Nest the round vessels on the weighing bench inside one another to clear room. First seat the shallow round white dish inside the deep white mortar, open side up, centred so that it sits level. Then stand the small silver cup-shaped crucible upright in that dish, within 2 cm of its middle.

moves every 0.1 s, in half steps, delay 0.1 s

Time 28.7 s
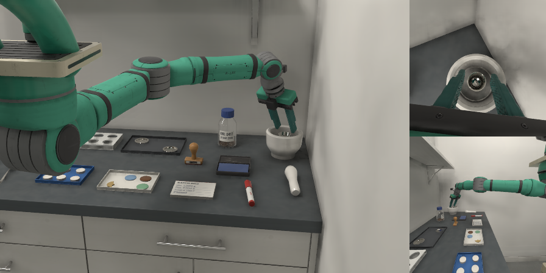C521 R571634615533587536575499434054e462573545

R473420471500500500509
R464436463
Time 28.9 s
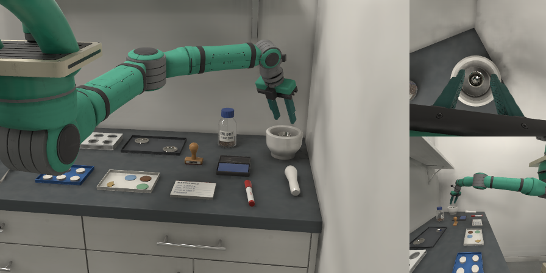C521 R569625612533587536575500434054e459567546

R463450461500500502527
R466462463e456464508
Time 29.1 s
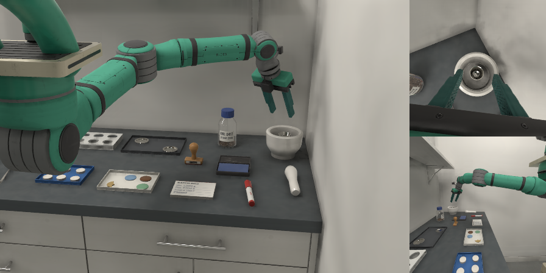C521 R565619608533587537575500434077e453563547

R473474471498500500512e465470504
R481482480498500500500e475482504
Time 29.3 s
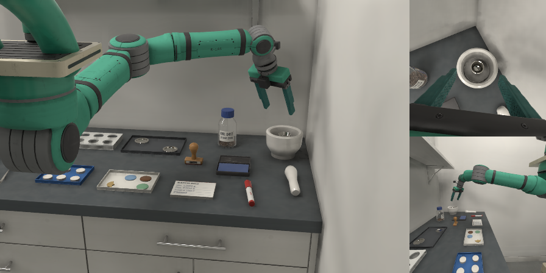C521 R561615604532587537575500434100e447559548

R490490488
hold
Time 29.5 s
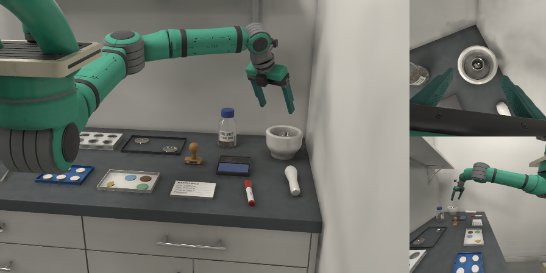C521 R560613602533587537575500434100e444557548

hold
R500500498
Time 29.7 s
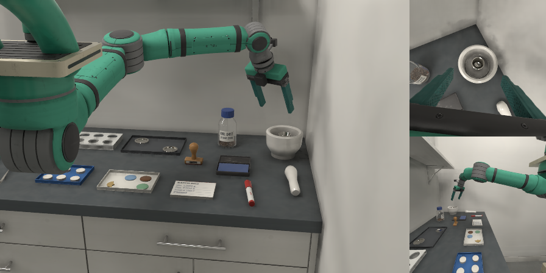C521 R559613602532587536575500434100e444556549

hold
hold
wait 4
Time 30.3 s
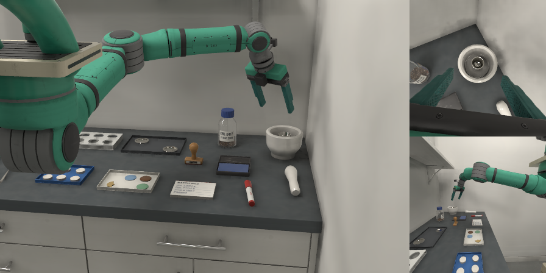C521 R559613602532587536575500434100e444556549

hold
hold
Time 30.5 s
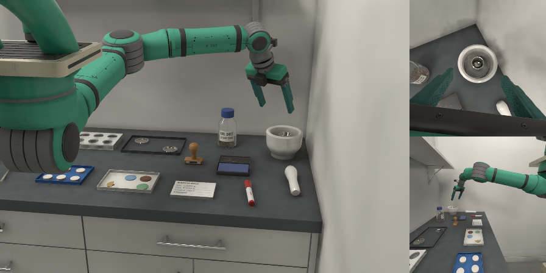C521 R559613602532587536575500434100e444556549

hold
hold
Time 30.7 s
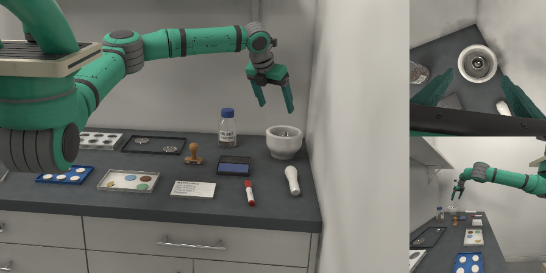C521 R559613602532587536575500434100e444556549

hold
hold
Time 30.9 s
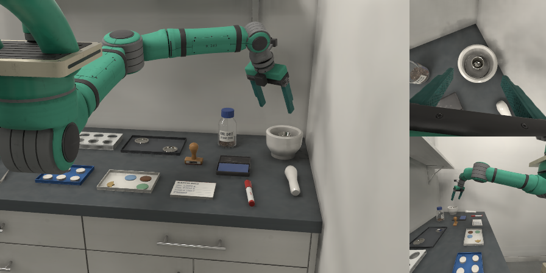C521 R559613602532587536575500434100e444556549

hold
hold
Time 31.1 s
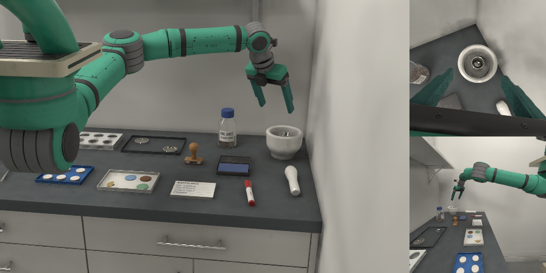C521 R559613602532587536575500434100e444556549

done
